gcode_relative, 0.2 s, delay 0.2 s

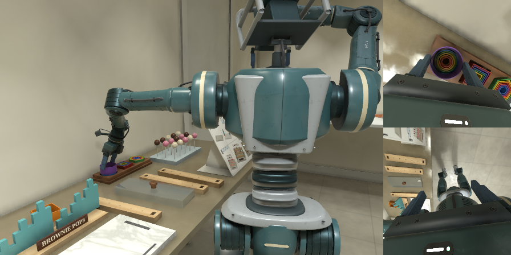R 288 2 501, 0 0 -100, 0 -100 0, 110. L 359 722 73, 3 37 -93, 100 -7 0, 77. Base. Camera -854 98 527, 96 17 -21, 17 -98 -2

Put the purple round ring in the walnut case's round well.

T2 G91 G1 X0.0 Y-0.2 Z-4.4 A0.0 B0.0 C0.0 S73.0
